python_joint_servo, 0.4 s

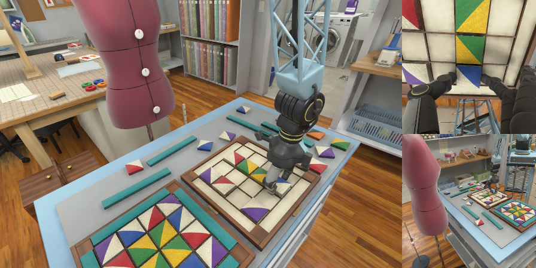R joints 15 50 -22 137 108 17 -13, 387 -238 50, -1 -1 -100, -57 -82 1, 52, tips 0 -40 176, 30 114 166, 0 36 178, -30 110 168. Torso joints 663. Base. Camera 499 240 563, 22 -78 -58, -97 -24 -5
arm.servo_j([0.258, 0.881, -0.382, 2.392, 1.877, 0.296, -0.220])
arm.gripper.move(0.052)
arm.move_thumb(0.000, -0.040, 0.176)
arm.move_index(0.030, 0.114, 0.166)
arm.move_middle(0.000, 0.036, 0.178)
arm.move_ring(-0.030, 0.110, 0.168)
torso.move(0.663)
base.move(0.000, 0.000, 0.000)

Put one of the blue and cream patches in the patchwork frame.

arm.servo_j([0.248, 0.893, -0.389, 2.390, 1.900, 0.306, -0.236])
arm.gripper.move(0.038)
arm.move_thumb(0.000, -0.037, 0.175)
arm.move_middle(0.000, 0.032, 0.177)
arm.move_ring(-0.030, 0.110, 0.167)
